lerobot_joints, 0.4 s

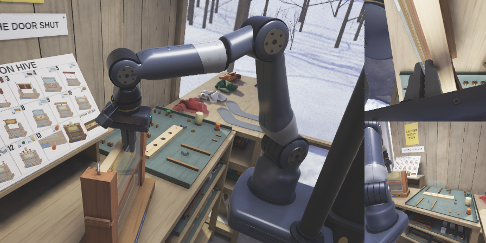R joints -44 32 66 -9 86 -64, 430 314 277, 6 -17 -98, 94 33 0, 3. Torso joints 556. Base. Camera 80 783 639, 36 -83 -43, -89 -44 9
{"j1.pos": -44.4, "j2.pos": 32.5, "j3.pos": 65.5, "j4.pos": -9.1, "j5.pos": 86.3, "j6.pos": -64.0, "grip.pos": 3, "t1.pos": 556.1, "forward.pos": 0.0, "left.pos": 0.0, "turn_left.pos": 0.0}

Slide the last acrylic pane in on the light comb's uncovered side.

{"j1.pos": -44.5, "j2.pos": 32.2, "j3.pos": 66.0, "j4.pos": -9.1, "j5.pos": 86.3, "j6.pos": -63.9, "grip.pos": 17, "t1.pos": 556.1, "forward.pos": 0.0, "left.pos": 0.0, "turn_left.pos": 0.0}
